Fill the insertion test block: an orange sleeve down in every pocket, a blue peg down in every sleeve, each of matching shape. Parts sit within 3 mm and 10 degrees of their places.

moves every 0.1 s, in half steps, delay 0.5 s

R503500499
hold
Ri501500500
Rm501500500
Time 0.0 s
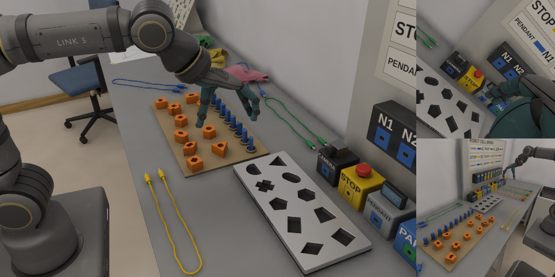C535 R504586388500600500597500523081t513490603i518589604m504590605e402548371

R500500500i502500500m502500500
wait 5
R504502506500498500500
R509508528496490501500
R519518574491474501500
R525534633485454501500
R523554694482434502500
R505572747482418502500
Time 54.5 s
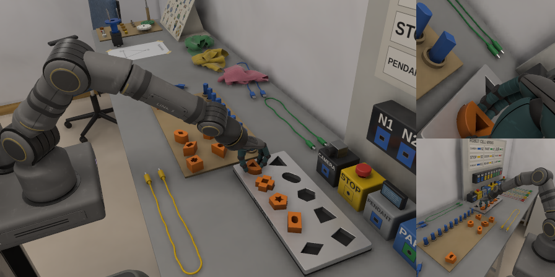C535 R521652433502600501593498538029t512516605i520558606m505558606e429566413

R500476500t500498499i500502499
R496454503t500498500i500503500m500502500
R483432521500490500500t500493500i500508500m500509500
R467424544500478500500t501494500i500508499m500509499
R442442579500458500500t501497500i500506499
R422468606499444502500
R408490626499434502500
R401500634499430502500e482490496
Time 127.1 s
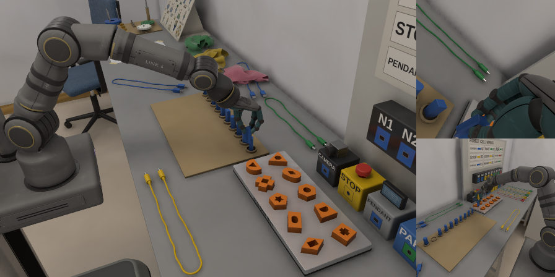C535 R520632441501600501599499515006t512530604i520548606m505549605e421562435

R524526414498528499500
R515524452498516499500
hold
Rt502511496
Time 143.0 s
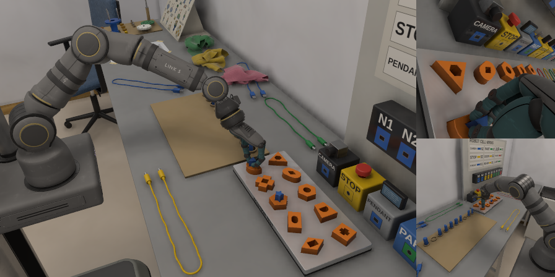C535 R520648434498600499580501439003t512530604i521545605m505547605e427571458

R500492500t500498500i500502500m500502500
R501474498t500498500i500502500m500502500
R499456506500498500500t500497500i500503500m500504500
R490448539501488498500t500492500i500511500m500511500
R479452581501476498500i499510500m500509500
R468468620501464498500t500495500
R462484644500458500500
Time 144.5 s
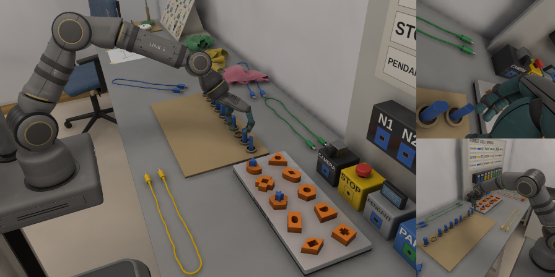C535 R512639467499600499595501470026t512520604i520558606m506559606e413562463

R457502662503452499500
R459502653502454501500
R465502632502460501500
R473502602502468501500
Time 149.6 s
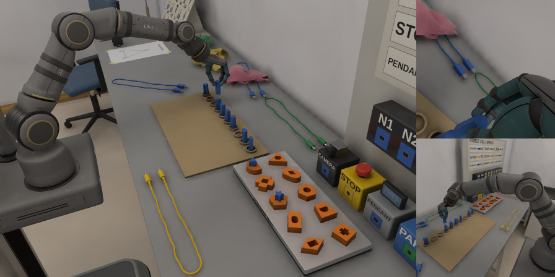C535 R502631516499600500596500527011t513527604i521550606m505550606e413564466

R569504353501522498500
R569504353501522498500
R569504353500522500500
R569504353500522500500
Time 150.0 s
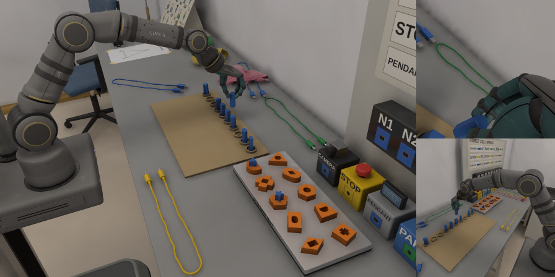C535 R513631492499600500599501514011t513527604i521550606m505550606e417563459

R568504355500522500500
R563508361501522498500
R550518388501518498500
R536526422499512497500
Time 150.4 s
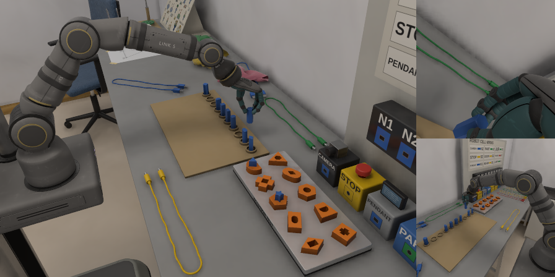C535 R525632467500600501600500501011t513527604i521550606m505550606e424566452

R519524456
hold
R503504493500502500500
Rt500511497i498493498
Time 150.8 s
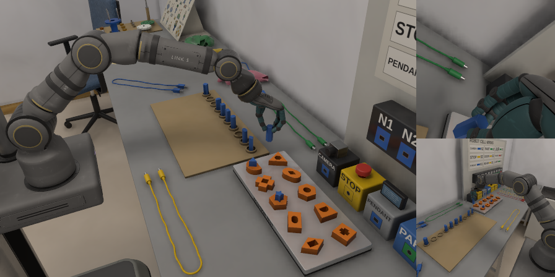C535 R535633445500600501599500489011t513527604i521550606m505550606e432573445

hold
hold
R500502500
R499506502498502499500
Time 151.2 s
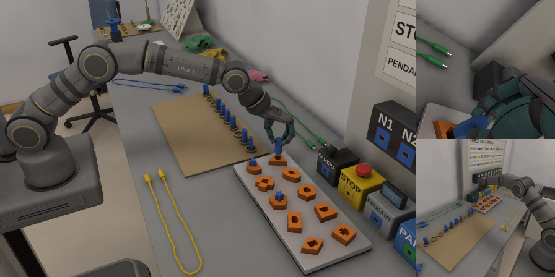C535 R538636439500600501599500487011t513527604i521550606m505550606e434576443

R499510502
R501512503498504499500
R501512503
R499514502
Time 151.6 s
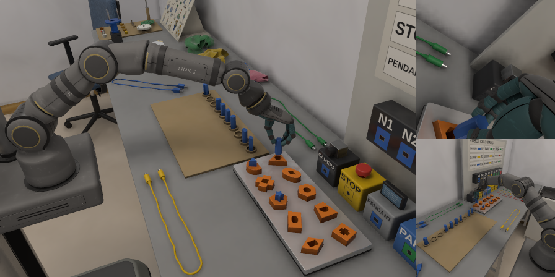C535 R538636439500600501599500486011t512526604i520550606m505550606e434576443

R500512500
R500512500
R500512500
R500512500
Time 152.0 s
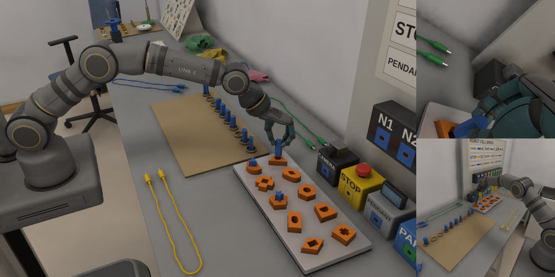C535 R538638440501600500599499485011t512526604i520550606m505550606e435577444

R500512500
R500514500
R500514500
R500514500
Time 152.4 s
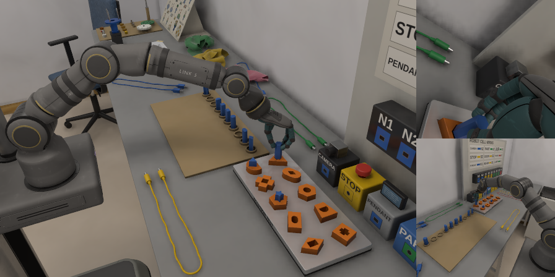C535 R538641440501600500599500484011t512526604i520550606m505550606e435577444

R500514500
R501514498
R501514498
R498512499
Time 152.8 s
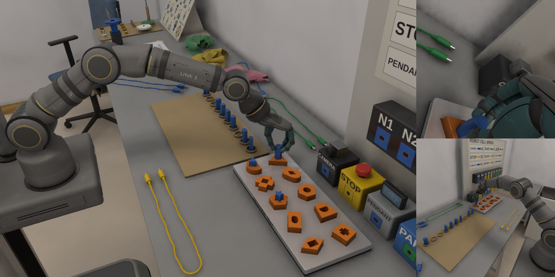C535 R538643440501600500599499484011t512526604i520550606m505550606e435578445

R498512499
R500512500
R500510500
hold
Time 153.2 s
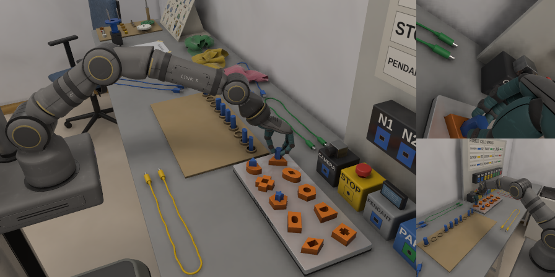C535 R538645440501600500599499484011t512526604i520550606m505550606e436579445

R500502500
hold
hold
hold
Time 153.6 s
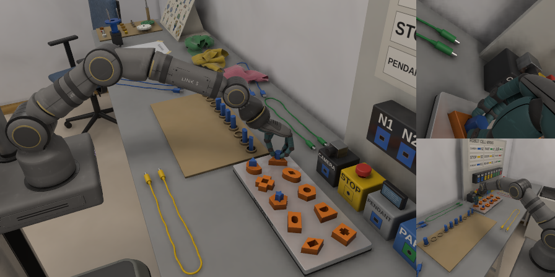C535 R538648440501600500599499484011t512526604i520550606m505550606e436579445

hold
R500502500
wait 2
Rt500506499i499497499m500497499
R500500500t501500500i500500501m500499500
Rt500499500i500501500m500501500
R500496500t500499500i500502500m500502500
R500480500t500498500i500502499m500503500
R497460505t500497500i500503500m500503500
R485448531498494499500t500496500i500506500m500505500
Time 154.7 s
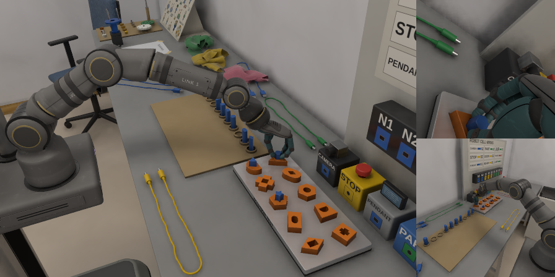C535 R538648440501600500599499484012t512526605i520550606m505550606e436579445

R468450562499488502500t501498500i500505500
R450468598499480502500t501500500
R439484622500476500500i500500499
R433496634500472500500
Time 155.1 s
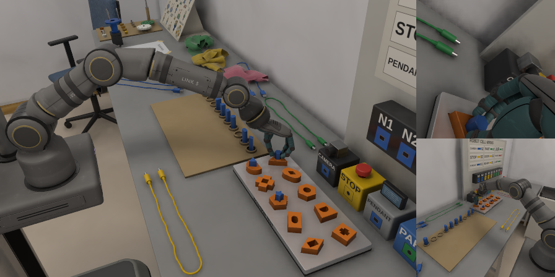C535 R538645440501600500599499484017t512523605i520553606m505553606e436578445

R430502640500472500500
R429504641499472502500m500500499
R429504641499472502500
R430504640501472503500
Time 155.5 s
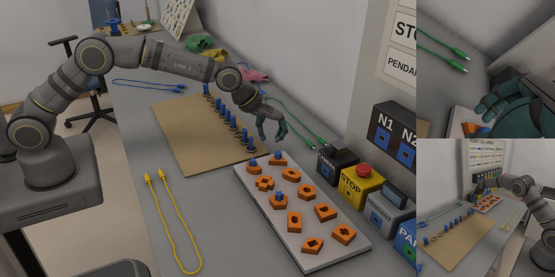C535 R531639454501600500600499493023t513522605i520557606m505557606e429571449

R430502640501472503500
R431504638501472503500
R434502632500472500500
R442504610500476500500
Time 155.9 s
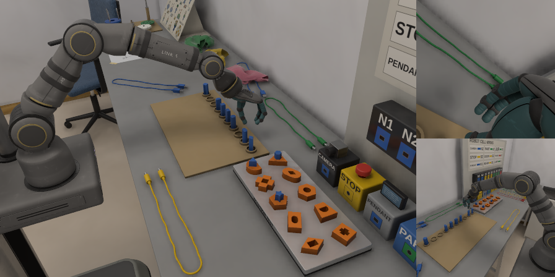C535 R520640477501600499600499509022t513522605i520556605m505557605e422566456

R456502586500482500500
R473500551
hold
R497500507502498501500
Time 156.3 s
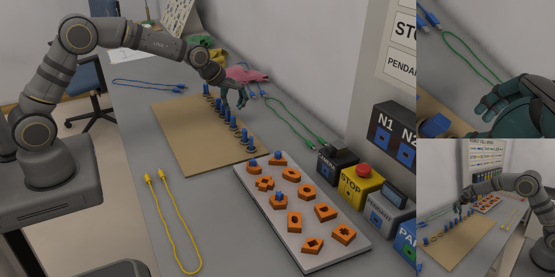C535 R508640500500600499597500525022t513522605i520556605m505557605e417564462

hold
hold
hold
R502514496
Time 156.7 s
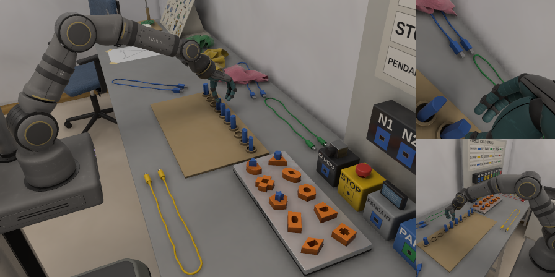C535 R502641511500600499594500533022t513522605i520556605m505557605e415564465

R502528496502498501500
R502538496
R501538498
R501526498
R501514498
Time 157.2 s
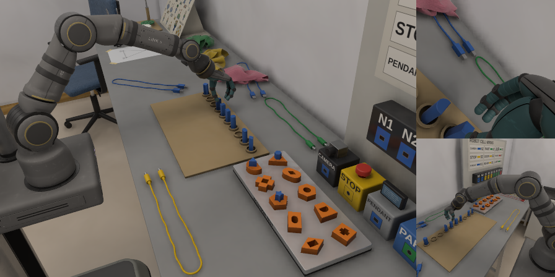C535 R502641512500600500594500533022t513522605i520556605m505557605e415565465

hold
hold
hold
hold
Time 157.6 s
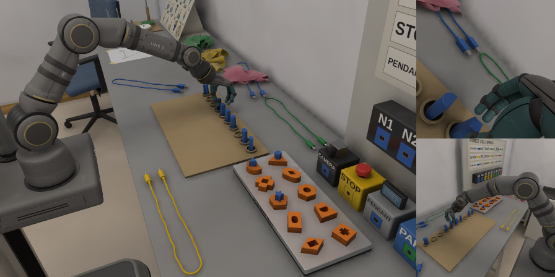C535 R503647511500600500594500534022t513522605i520556605m505557605e417566466

hold
R501498498
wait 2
Rt500506499i500496500m500496500
hold
Rt500506500m500496501
Ri500496500m500496500
Rt500501500i500496500m500495500
Rt500498500i500498501m500499500
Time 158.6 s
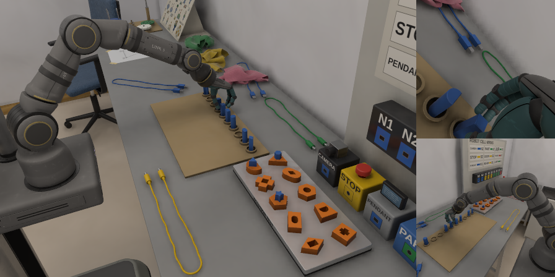C535 R503648511500600500594500534022t513522605i520556605m505557605e417566466

Rt500505498i500500499m500499499
Rt501511497i499499499m500498498
Rt501514496i499497498m500496498
Rt501511497m500495498
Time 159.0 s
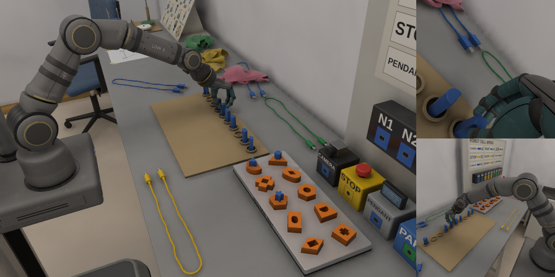C535 R503647511500600500594500534012t513527605i520552605m505552606e417566466

Rt501509497i499495498
hold
hold
R501474498
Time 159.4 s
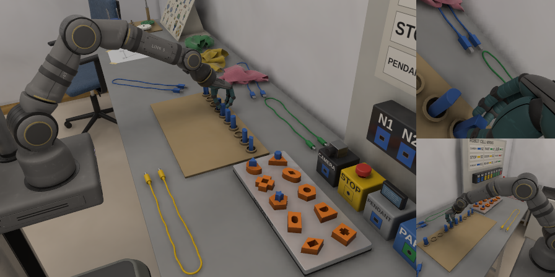C535 R503648511500600500594500534011t513529604i520552605m505552605e417566466

R502446496
R505412485500504500500
R508398466500508500500
R518418426500518500500
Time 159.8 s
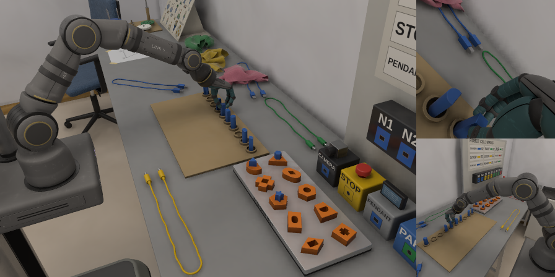C535 R503648511500600500594500534010t513529604i520552605m506552605e417566466

R527454389498526499500
R535484364498532499500
R538498352498534499500
R537504349500536500500
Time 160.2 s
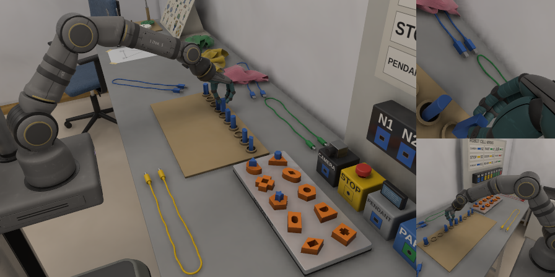C535 R503638510500600500594500533010t513529604i520552605m506552605e414563463

R538504347498536499500
R538504347498538499500
R538504347498536499500
R538504347498536499500
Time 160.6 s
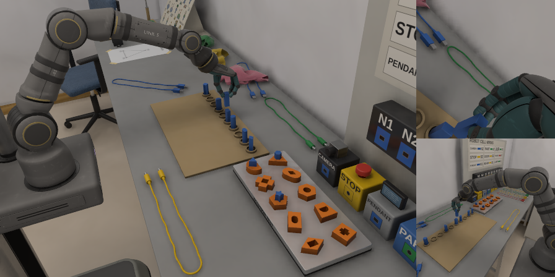C535 R507631493500600500598500519010t513529604i520552605m506552605e412560457

R538504349498536499500
R538504349498536499500
R537504349498538499500
R537504351498536499500
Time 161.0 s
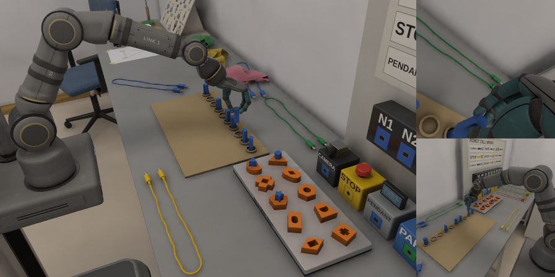C535 R514631467501600499600499499010t513529604i520552605m506552605e414559453

R535506359498534499500
R526518386498526499500
R519526420498520499500
R510524456
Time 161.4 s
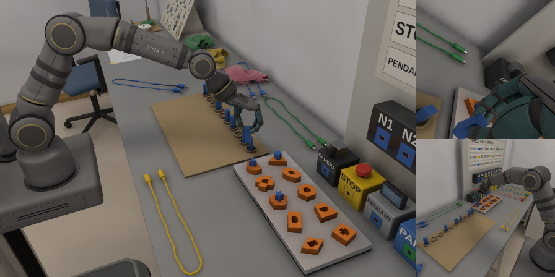C535 R520632442501600499598499478010t513529604i520552605m506552605e420562448

hold
hold
hold
hold
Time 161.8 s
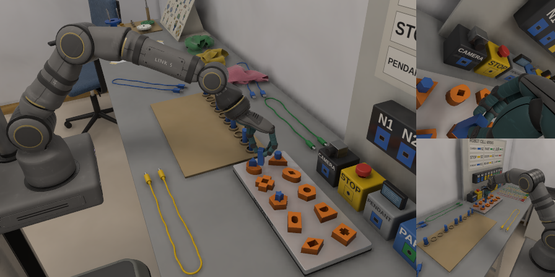C535 R525634421500600498592499461010t513529604i520552605m506552605e426567444

hold
hold
hold
hold
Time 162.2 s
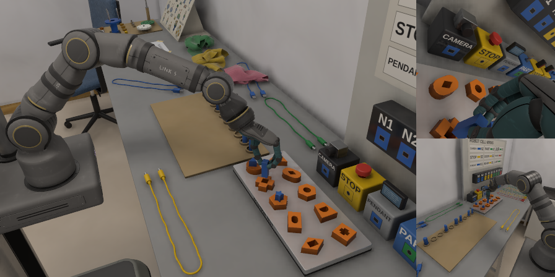C535 R526636417500600497591498458010t513529604i520552605m506552605e428568444

hold
R501502503
R501506503
R501510503501498503500t500509497i500496499m499494498
R500512500
R500512500
R500514500499500502500
R500514500
R500514500
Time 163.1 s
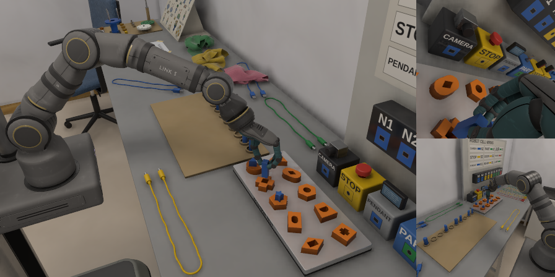C535 R526637417500600497591498458010t513529604i520552605m506552605e428569444

R500512500
R500512500
R500514500
R500516500
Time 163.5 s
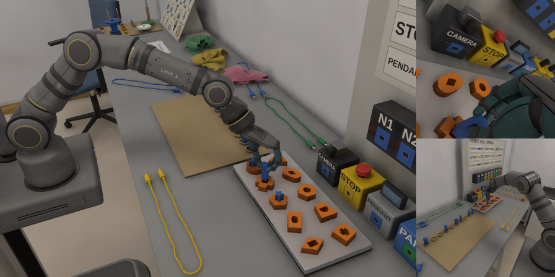C535 R526639417499600497591500458010t513529604i520552605m505552605e429569444

R500516500
R500512500
R500512500
R500514500
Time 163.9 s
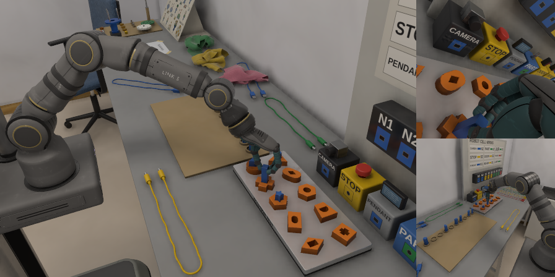C535 R526641417499600497591500458010t513529604i520552605m505551605e429570444

R500514500
R500514500
R500514500
R500514500
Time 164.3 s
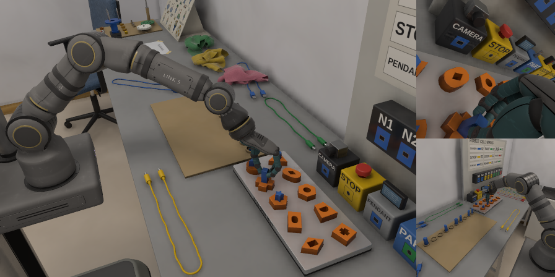C535 R526644417499600497591500458010t513529604i520552605m505551605e430571444

R500510500
R500506500
hold
hold
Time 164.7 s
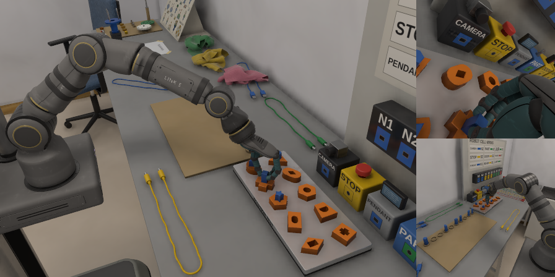C535 R526646417499600497591500458010t513529604i520552605m505551605e431571444

Rt500507498i499497499m500496498
R500498500t500502500i500499500m500499500
Rt500499500i500501500m500501500
R500492500t500499500i500501500m500501500
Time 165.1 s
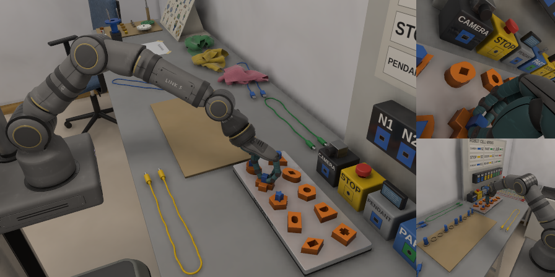C535 R526648417499600497591500458010t513529604i520552605m505551605e431572444

R500476500t500498500i500502500m500502500
R499458506500496500500t500498500i500503500m500502500
R490450539500486500500t500495500i500505500m500505500
R478454578500474500500t500495500
R465470619502460501500t500495500
R458484642502452501500
R456496654502448501500
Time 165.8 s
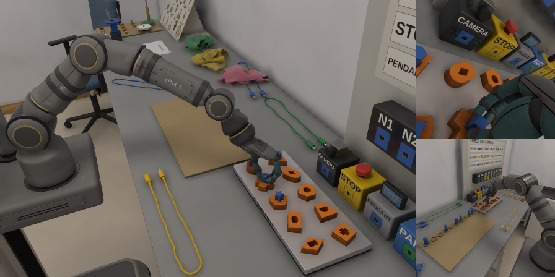C535 R526646417499600497591500458015t512527604i520554605m505554606e430571444

R455500658502448501500
R455502658502448501500
R454502660502446501500
R454502660502446501500
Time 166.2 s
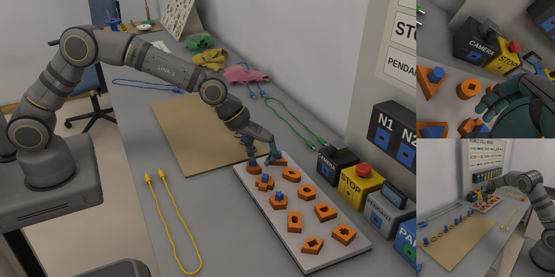C535 R522639431499600497596500473024t512521604i520558605m505558605e423564446

R454502660502446501500
R455500658502446501500
R455500658502446501500
R455502658502448501500
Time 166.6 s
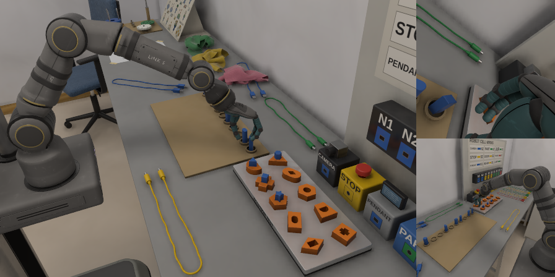C535 R515639457500600498600500503025t512520604i520558605m505558606e417560449

R455502658502448501500
R454502660502448501500
R454502660504446502500
R455502658504446502500
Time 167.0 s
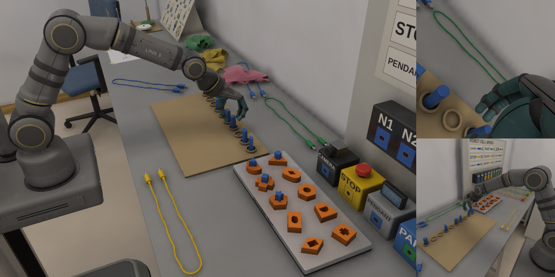C535 R507639483501600498594500533025t512520604i520558605m505558606e416560451

R455502658504446502500
R454502655502448501500
R456502650502450501500
R463500627502458501500
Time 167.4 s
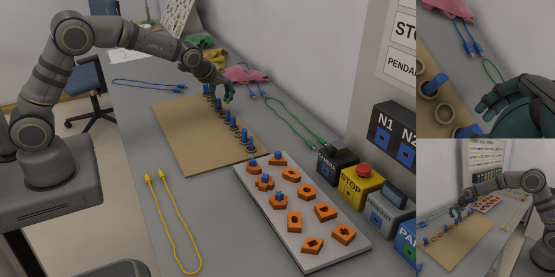C535 R500640510501600498580501560025t512520604i520558605m505558606e419563456

R471500597502466501500
R483500558
R491500529503490499500
hold
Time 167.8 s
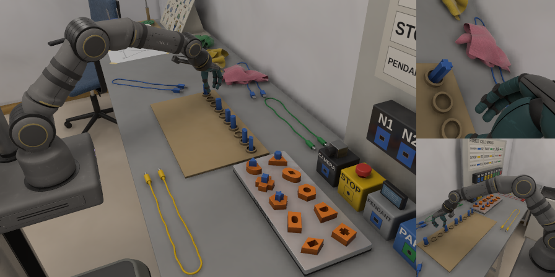C535 R492640536500600499558501581025t512520604i520558605m505558606e425572465

hold
hold
R501498498500500500500
hold
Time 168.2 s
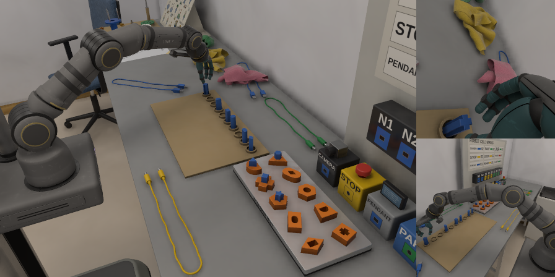C535 R488640552499600499542501591025t512520604i520558605m505558606e427580471

R501506498
R500522496
R500534496
R502538496
R501532498
hold
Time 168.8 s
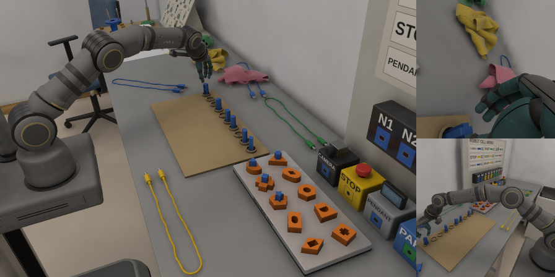C535 R487640553500600500542500591025t512520604i520558605m505558606e427580471

hold
hold
R501500498
hold
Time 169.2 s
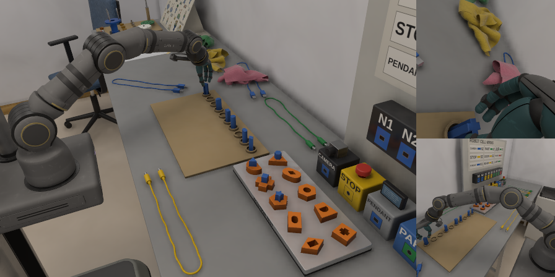C535 R488646552500600500542500591025t512520604i520558605m505558606e428582471

hold
hold
hold
R500498496
hold
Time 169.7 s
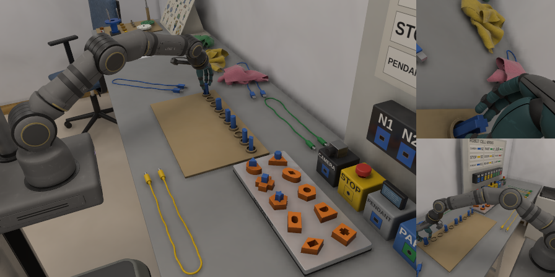C535 R488648552500600500542500591025t512520604i520558605m505558606e428582471

hold
R501498498
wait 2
Rt500503500i500498500m501497500
Rt500505500i500496500m501495500
Rm500494500
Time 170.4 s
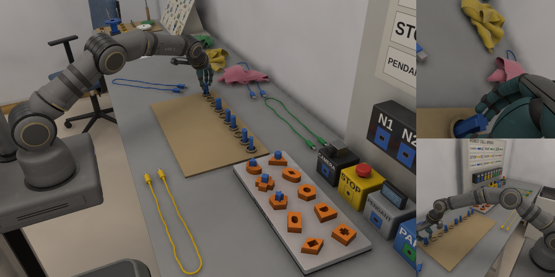C535 R488648552500600500542500591025t512520604i520558605m505558606e428582471

Rt500504500i500496500m500494499
Rt500504500i500496500m500494499
Rt500504500i500496500m500495500
Rt501500500i500499500m499500500
Rt501504499m500499499
Rt501509497i499498499m500497498
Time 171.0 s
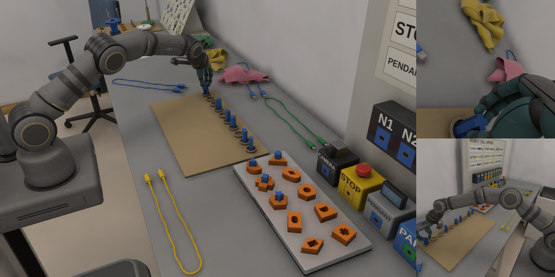C535 R488648552500600500542500591016t512525604i520554605m505552605e428582471

Rt501511497i499496499m500495498
Ri499495498
Ri499494498m500494498
Rt500509497
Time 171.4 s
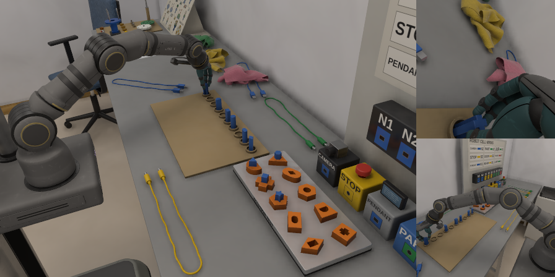C535 R488647552500600500542500591014t513525605i520553605m505551605e428582471

Ri499495499
Rt500510497m499495498
hold
hold
